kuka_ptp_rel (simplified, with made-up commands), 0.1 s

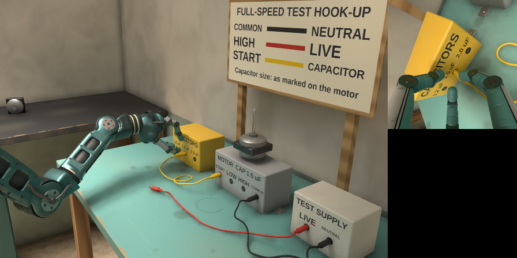R joints -118 31 88 129 39 43, -131 621 922, 2 78 -63, -1 -63 -78, 28, tips 0 -24 153, 18 11 153, -19 11 153. Torso joints 559. Base. Camera 821 93 1341, -80 50 -32, 53 85 0

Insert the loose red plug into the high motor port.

PTP_REL {A1 -1.01, A2 -1.36, A3 4.26, A4 1.08, A5 2.58, A6 -2.30}
GRIP(25.8)
SET_thumb({thumb_x 0.0, thumb_y 0.9, thumb_z -0.2})
